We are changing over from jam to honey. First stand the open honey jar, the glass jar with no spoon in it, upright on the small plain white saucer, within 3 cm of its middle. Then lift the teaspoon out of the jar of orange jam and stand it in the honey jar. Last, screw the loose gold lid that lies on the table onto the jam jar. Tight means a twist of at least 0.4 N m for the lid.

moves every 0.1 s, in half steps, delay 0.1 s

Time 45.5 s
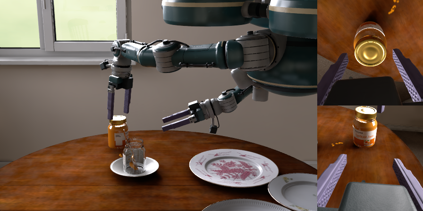C517 R506622596407536503503500600080e602582628 L467611592491599506445500417077e508552546

L522452483
L519464485
L513478490
hold
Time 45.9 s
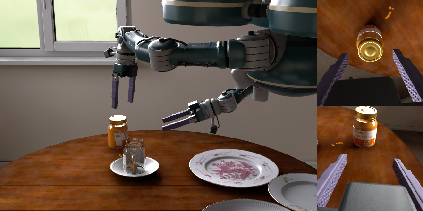C517 R506622596407536503503500600080e602582628 L471601589490599506445500417077e505549538

L502498499500500500500
hold
hold
hold
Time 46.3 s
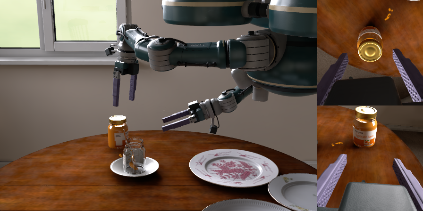C517 R506622596407536503503500600080e602582628 L472599588490599506445500417077e505549537

hold
hold
hold
hold
